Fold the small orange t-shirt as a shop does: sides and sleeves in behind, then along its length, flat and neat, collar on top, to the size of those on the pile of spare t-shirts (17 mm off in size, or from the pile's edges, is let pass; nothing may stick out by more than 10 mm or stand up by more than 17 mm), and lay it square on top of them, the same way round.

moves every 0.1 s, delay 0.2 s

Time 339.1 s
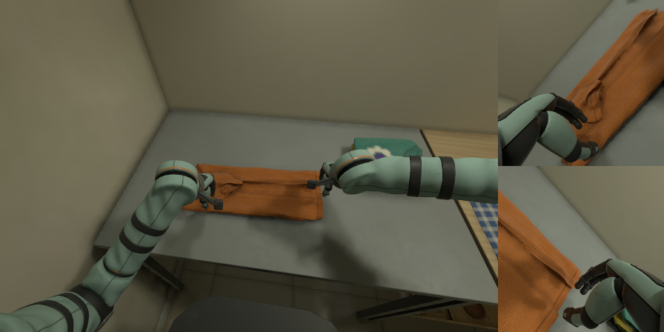C552 R552634337499600493514507599031t512518604i518561605m504562605e610561283 L471634328499599489487489401031t512482604i518439605m504439605e423623263 E508546

L500499505503506500500
L501499507504508499500
L501499508504509499500
L501499508504510499500
L501500508505511499500
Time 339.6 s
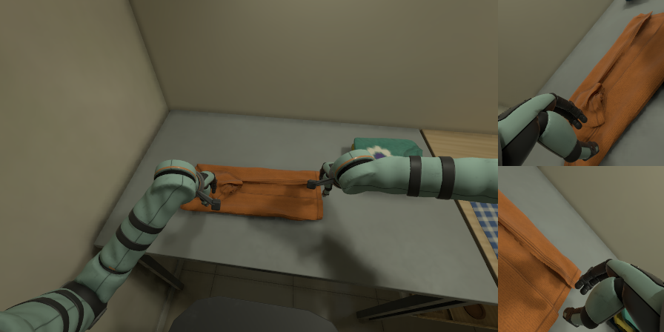C552 R552634337499600493514507599031t512518604i518561605m504562605e610561283 L472634331498600494477494403031t512482604i518439605m504439605e418620265 E508546

L501500508505511499500t501500500
L501500507505511499500
L501501506505511499500
L500502505505511499500
L500503504505511499500
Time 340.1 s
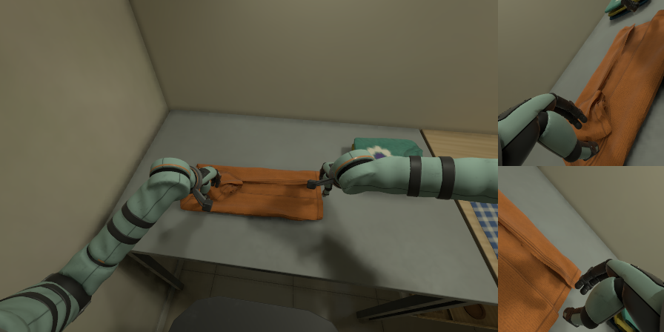C552 R552634337499600493514507599031t512518604i518561605m504562605e610561283 L472635336499600503457503410031t513483604i518439605m504439605e411617267 E508546

L500508504505511499500
L500514503505510499500
L500517502504508499500
L500516501504506499500
L500512500503505499500
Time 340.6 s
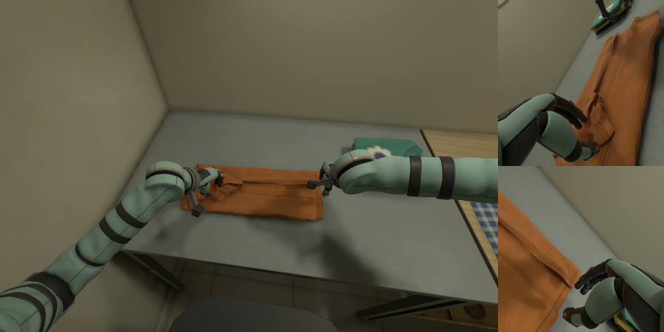C552 R552634337499600493514507599031t512518604i518561605m504562605e610561283 L473640339502599512440511420031t513483604i518439605m504439605e406615265 E508546

L500507499
L500502499501501500500
hold
hold
L500499499t500498500i500501500m500502500
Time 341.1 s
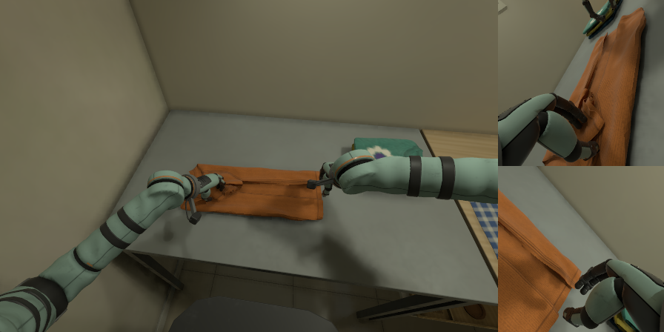C552 R552634337499600493514507599031t512518604i518561605m504562605e610561283 L473645339503599516436514425031t513483604i518439605m504439605e405615263 E508546

L499499498499500500500t500493499i500504500m500503499
L499499497t502479494i499513497m500507497
L499499498t503467487i499521493m500512496
L499499498500499500500t504468485i499522492m500513496
L499499498499499500500t503479489m500510497
L499499497499499501500t503480489i499516493m500507498
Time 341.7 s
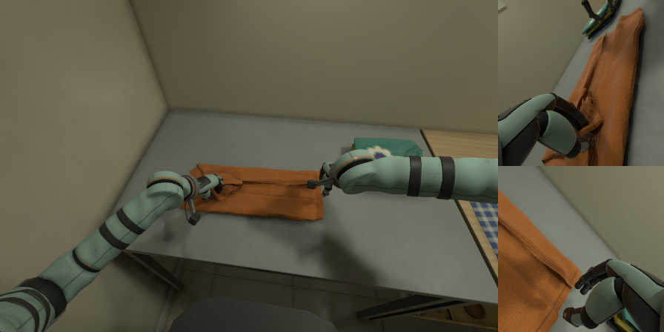C552 R552634337499600493514507599031t512518604i518561605m504562605e610561283 L472646339503599515436513424001t514463599i517451602m504448602e405615263 E508546

Lt502480489i499518492m501508498
L499499498t503479489i500519492m501508498
L499499498499499500500t504479488i502520491m501509497
L498499497t502478487i497521491m500509497
Lt502478486m500508497
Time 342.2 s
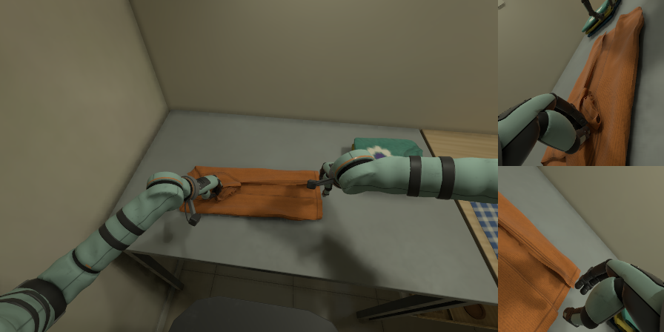C552 R552634337499600493514507599031t512518604i518561605m504562605e610561283 L472646338502599514437512423000t515460600i521451604m504454602e405615263 E508546

L499500498i497522490
L499500498499500501500t504476486i498522489m500508497
L499499498i498523488
Lt504476485m501509496
Lt505476485i497524487
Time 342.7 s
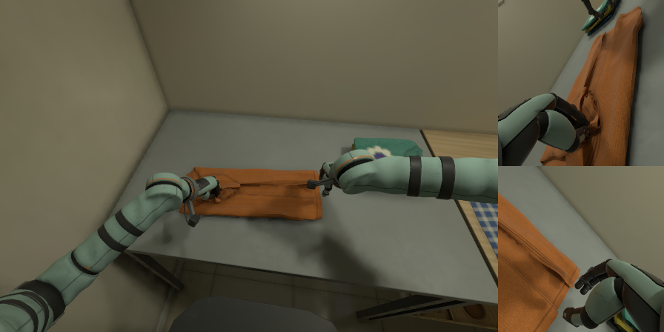C552 R552634337499600493514507599031t512518604i518561605m504562605e610561283 L471646337501599512437510423000t513459600i519452605m503456603e404615263 E508546

Lm502510495
hold
Li497522488m499511494
Li498516491
Lt504478485m499512494
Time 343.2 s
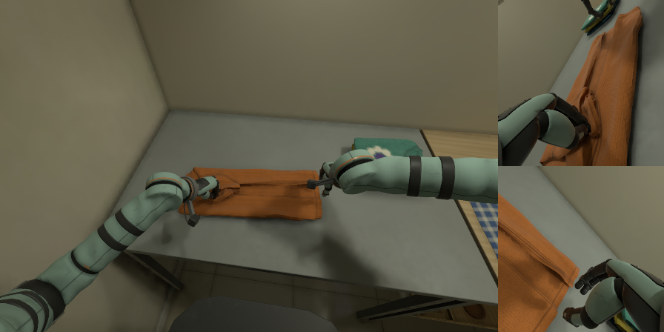C552 R552634337499600493514507599031t512518604i518561605m504562605e610561283 L471646337501599512437510423000t514456600i518460602m506455605e404615262 E508546

hold
L500498499500499500500t506478486
L500496499i499515491
L500493499500498500500
L501489500500496501500m503512494
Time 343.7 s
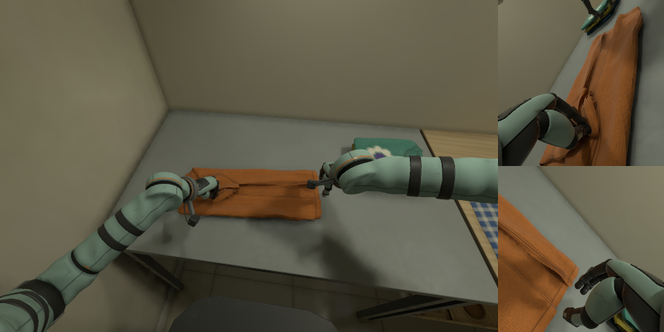C552 R552634337499600493514507599031t512518604i518561605m504562605e610561283 L471646337501599512438510422000t511455599i517461602m501455604e405615262 E508546

L502486501499495501500
L502484501499495501500t506478485
L501483502498495502500m499514493
L502482504498495502500m498515492
L503482506498495501500
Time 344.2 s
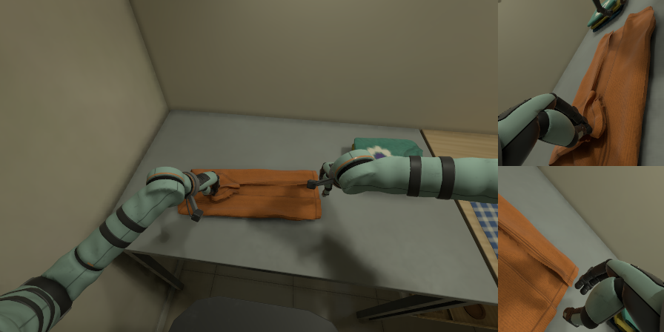C552 R552634337499600493514507599031t512518604i518561605m504562605e610561283 L471640338499599510444508418000t513455600i518461602m506453606e407615266 E508546

L502484508497495501500
L502486509497495502500
L502488508498496502500
L502490507499498501500
L501492505499499501500
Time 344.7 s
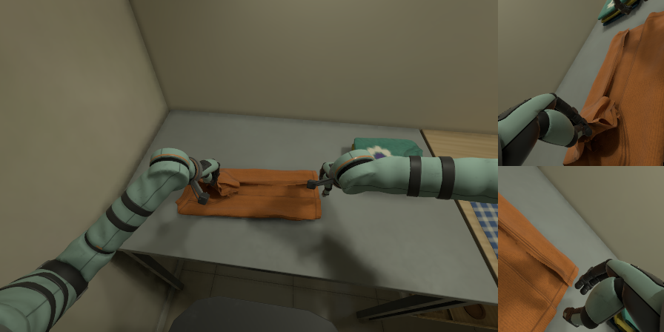C552 R552634337499600493514507599031t512518604i518561605m504562605e610561283 L472632342495600505452502412000t512454599i517464601m503453606e412614274 E508546

L501495503
L500497501500499500500
hold
hold
hold
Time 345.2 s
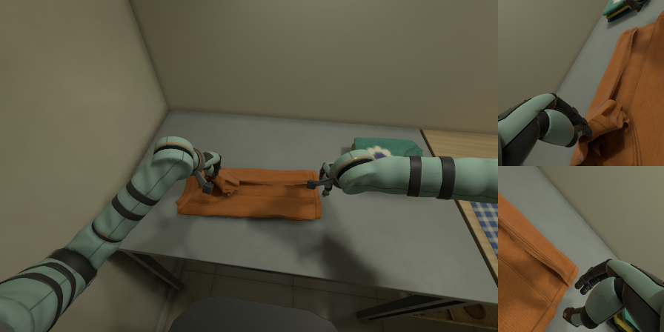C552 R552634337499600493514507599031t512518604i518561605m504562605e610561283 L473630344494600503454500411000t512454599i517464601m503453606e414613276 E508546

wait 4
L500496501
L500492505
L500489509500499499500
L500487513499498499500
L500486517499498499500
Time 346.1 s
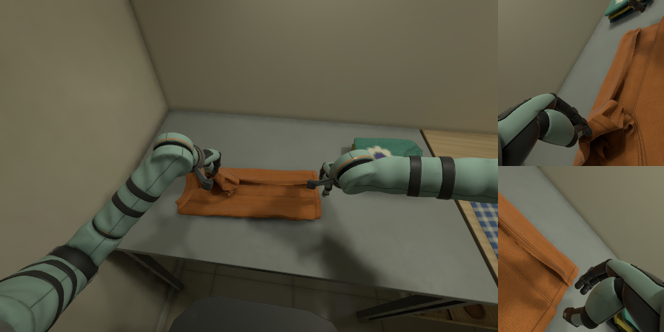C552 R552634337499600493514507599031t512518604i518561605m504562605e610561283 L473627347495600503454501411000t512454599i517464601m503453606e414612279 E508546

L500486521500498498500
L500489522500499498500
L500492522500500498500
L500494523500500498500e510492514
L500495522e511493513
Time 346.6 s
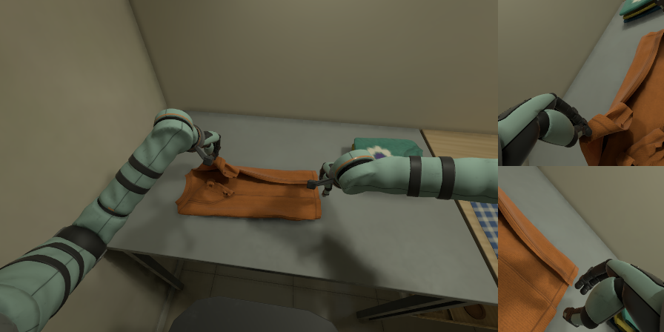C552 R552634337499600493514507599031t512518604i518561605m504562605e610561283 L473622358498600501456500410000t511454599i517464601m503453606e418607287 E508546

L501496519500500499500
L501497515
L500498510
L499498506500499499500
L499498503
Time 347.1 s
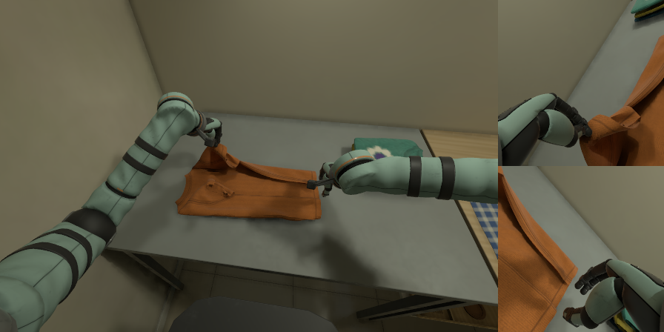C552 R552634337499600493514507599031t512518604i518561605m504562605e610561283 L473621368499600500456500410000t511454599i517464601m503453606e421604293 E508546

hold
hold
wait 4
R496497498501498500500
R490496497501495500500
R483494496501492500500
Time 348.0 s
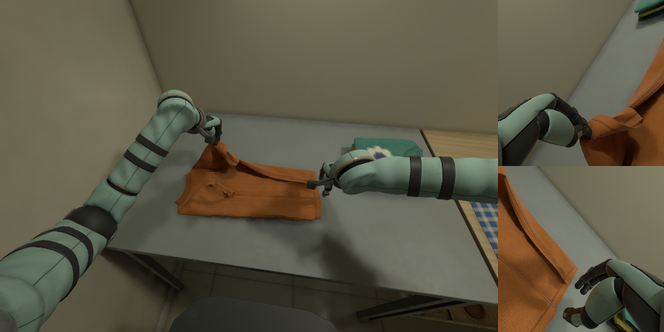C552 R551634337499600493513507599031t512518604i518561605m504562605e610561283 L473621369500600500457500410000t511454599i517464601m503453606e422603293 E508546

R478493496501490501500
R473493495501488501500e490498509
R469493494501485500500e487498511
R467493495502485500500e487500510
R467494496502485501500t501499500i500501500e485501510
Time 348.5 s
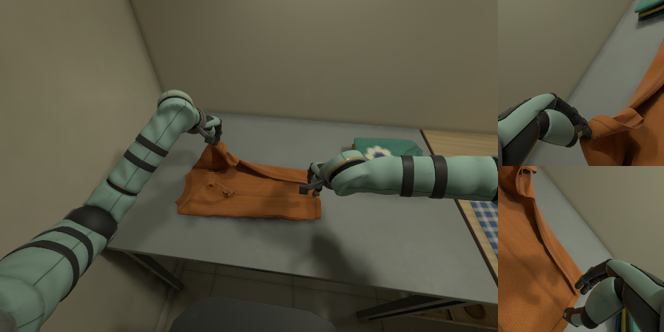C552 R540631335500600495495505600031t512518604i518561605m504562605e605560287 L473621369500600500457500410000t511454599i517464601m503453606e422603293 E508546

R467495496501485501500
R468496496501485501500
R468496498502485501500
R468497499502485500500m500501500
R468498499502485500500
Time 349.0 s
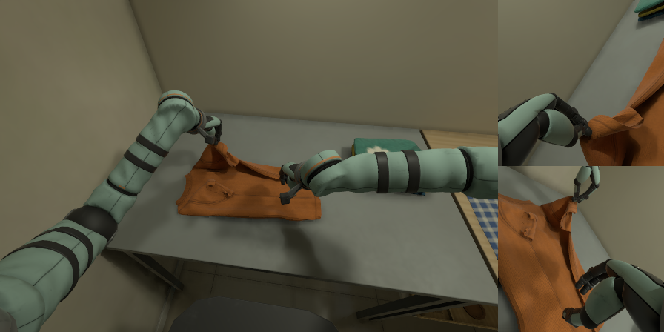C552 R522629333500600498466502594033t513517604i518562605m504562605e597561292 L473621369500600500457500410000t511454599i517464601m503453606e422603293 E508546

R468498500502485501500
R467498501502485500500
R466500502503486498500
R465502502503487497500e469499511
R464502503503487497500e467499510
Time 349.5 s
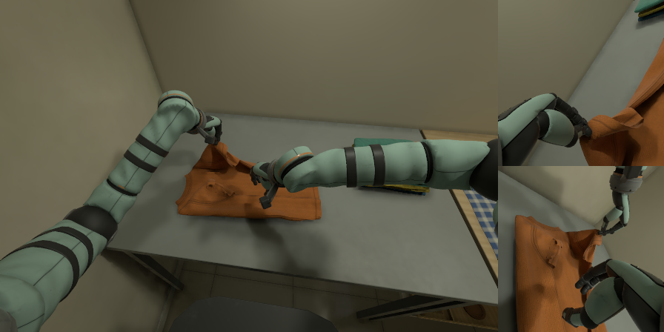C552 R504629334501600501441500581033t513517604i518562605m504563605e584562298 L473621369500600500457500410000t511454599i517464601m503453606e422603293 E508546

R465504503503487498500e467501507
R467505503504487498500
R470506503504487498500
R473508503503487498500
R479511503503490498500
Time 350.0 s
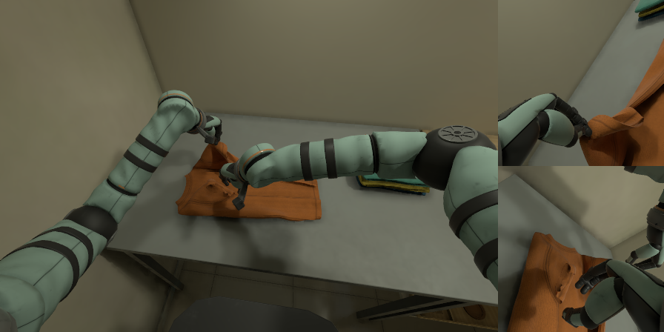C552 R485633337506599508423499563033t513517604i518562605m504563605e566562302 L473621369500600500457500410000t511454599i517464601m503453606e422603293 E508546

R485513504502493499500
R490515505501496500500
R494516505501498500500
R497512503
R499508502
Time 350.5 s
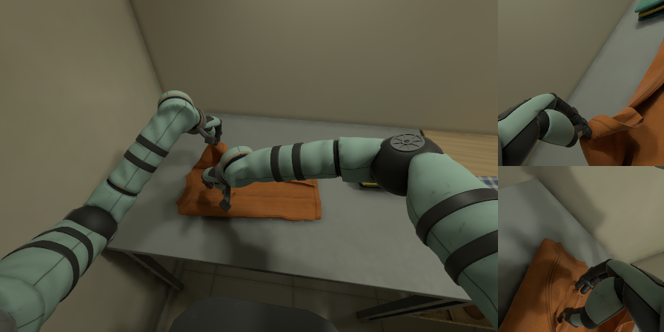C552 R475640340507599512414500551033t513517604i518562605m504563605e555567301 L474621369500600500457500410000t511454599i517464601m503453606e422603293 E508546

R500506501
R501505500
R502503500
R503501501
R503500502
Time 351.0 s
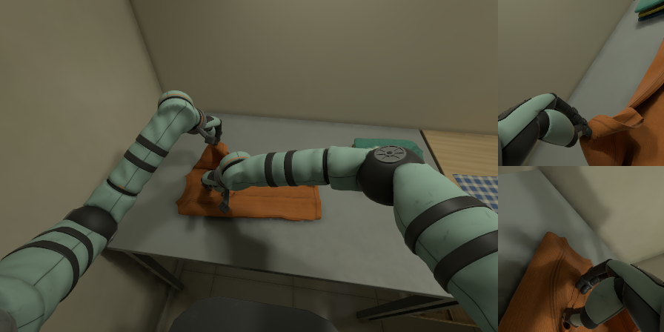C552 R474645341507599512414500551033t513517604i518562605m504563605e554570300 L474621369500600500457500410000t511454599i517464601m503453606e422603293 E508546

R503499504
R505499507
R506498509
R507498511
R508498512
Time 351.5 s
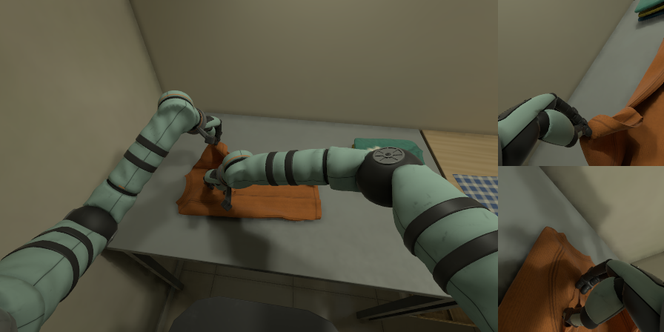C552 R476646345507599512414500551033t513517604i518562605m504563605e553570300 L473621369500600500457500410000t511454599i517464601m503453606e422603293 E508546

R509498513
R509498513
R509499512
R509499511
R508498509
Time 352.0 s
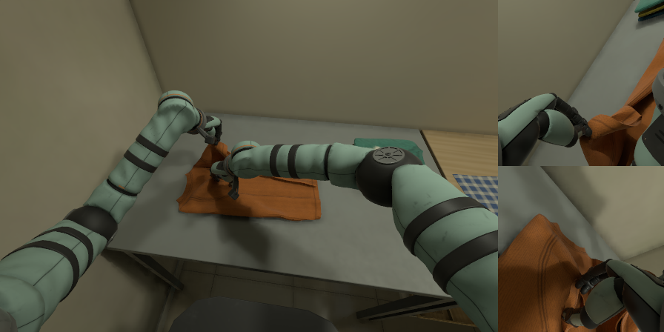C552 R480646352507599512414500551033t513517604i518562605m504563605e553571300 L473621369500600500457500410000t511454599i517464601m503453606e422603293 E508546

R508498507
R508497504
R507495502e503497502
R506492500e504493503
R506489499
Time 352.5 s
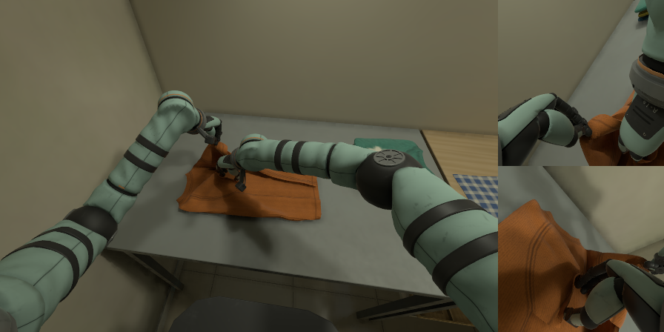C552 R484646357507599512414500551033t513517604i518562605m504563605e554571300 L473621369500600500457500410000t511454599i517464601m503453606e422604293 E508546

R506486496499502501500
R507485494499504501500
R510481491498508502500
R514477488497511502500
R519477485496512502500
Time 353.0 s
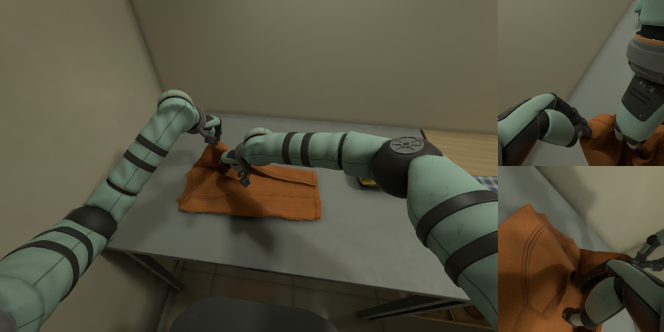C552 R487639356506599511416499555033t513517604i518562605m504563605e561564301 L473621369500600500457500410000t511454599i517464601m503453606e422603293 E508546

R523479484496512503500
R526483483497511503500
R529487482498510502500
R532490482498509501500
R534491483498508501500
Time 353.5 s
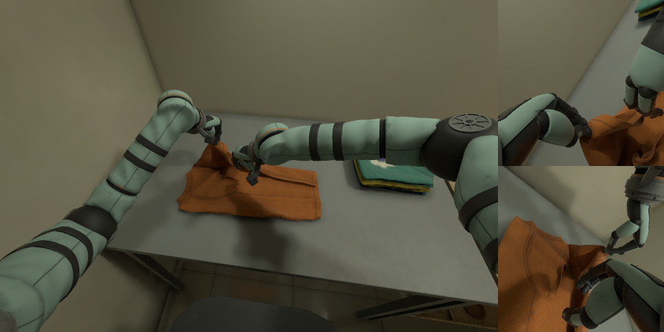C552 R499629348503600505430499572033t513517604i518562605m504563605e578556300 L473621369500600500457500410000t511454599i517464601m503453606e422603293 E508546

R535493483498508502500e532492489
R535495484497507502500e531494487
R531496487498506501500e527496487
R525497489498505500500
R519499491499504500500
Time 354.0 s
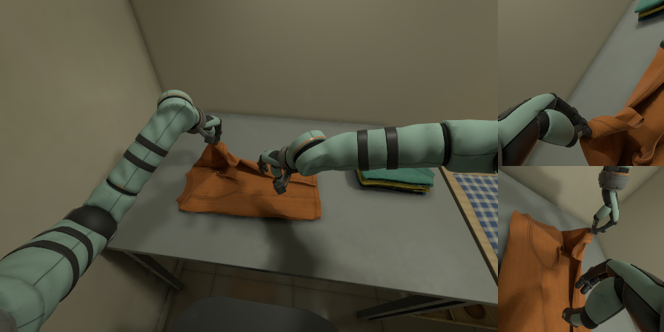C552 R517625340500600502442499581033t513517604i518562605m504563605e595553294 L473621369500600500457500410000t512454599i517464601m503453606e422603293 E508546

R513499494499503500500
R506499497
hold
hold
hold
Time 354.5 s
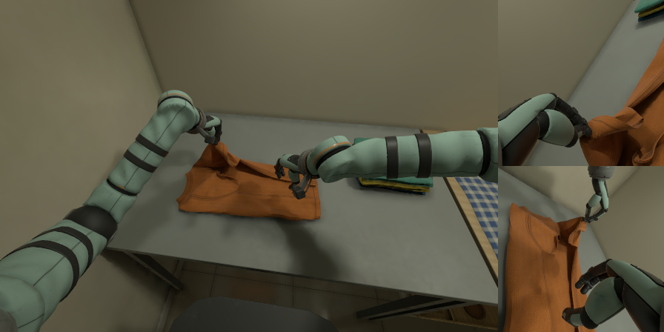C552 R524625337500600500446500584033t513517604i518562605m504563605e600552291 L473621369500600500457500410000t512454599i517464601m503453606e422603293 E508546

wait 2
R502499498500499500500 L500498495
R504499497 L499498492500501500500
R506499495500498500500 L498499488
R507499493500497500500 L498498484500501500500
R508500492500497500500 L498499480
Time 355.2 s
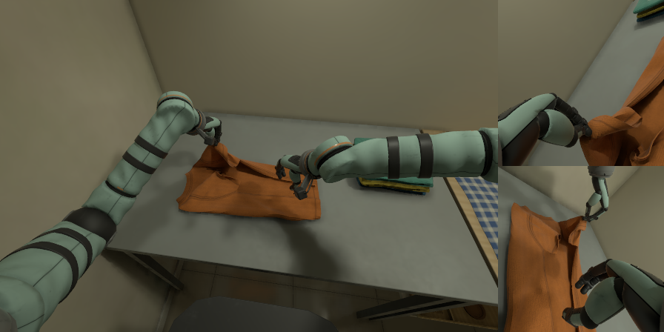C552 R525625336500600500445500584033t513517604i518562605m504563605e602552290 L473621367500600500456500410000t512454599i517464601m503453606e420604292 E508546

R510500491500496500500 L498499478500501501500
R511500491500496500500 L497501478500502501500
R511500491500496500500 L497503479501503501500
R511500492500496500500 L497507479502503500500
R510500491500496500500 L497511479502502500500
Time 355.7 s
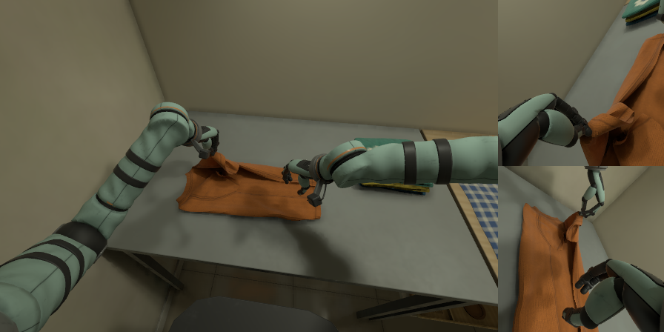C552 R530626332500600500440500580033t513517604i518562605m504563605e607551286 L472622357499600501454501411000t512454599i517464601m503453606e415608285 E508546

R510500491500496500500 L498512481502502501500
R511500491500497500500 L498513482502503501500
R511500491500497500500 L498515483501503501500
R510500491500496500500 L498516484501503501500
R510500491500496500500 L498517486502503501500
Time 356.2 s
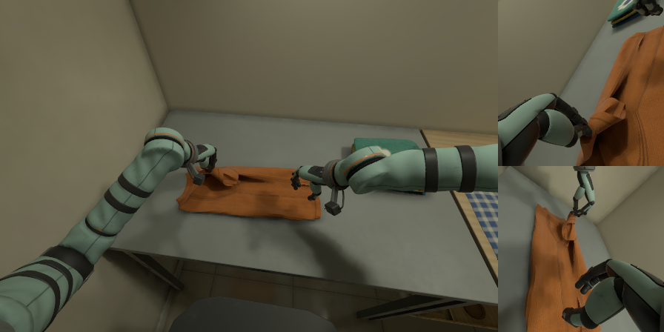C552 R536627328500600501434500575033t513517604i518562605m504563605e612550282 L470629346498600506450504414000t512454599i517464601m503453606e411613274 E508546

R510500491500496500500 L498517487502502501500
R510500492500496500500 L499517488501502501500
R509500492500496500500 L499517491501502500500
R508500493499497500500 L499515494
R506499495499498500500 L499512495501501500500
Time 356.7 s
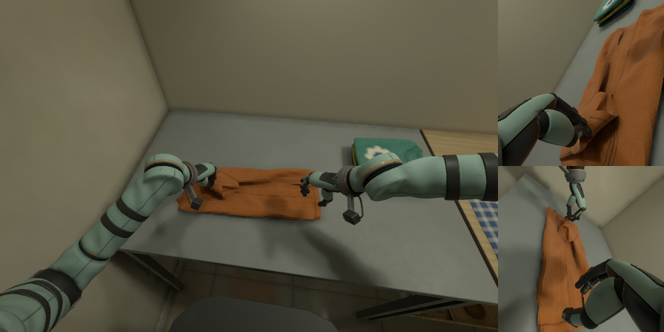C551 R542627324500600501429499570033t513517604i518562605m504563605e617548278 L470639340497600508446505416000t512454599i517464601m503453606e408616266 E508546

R505499496 L499508496501501500500
R503499497500499499500 L499504497
R501499498 L500501499
hold
hold
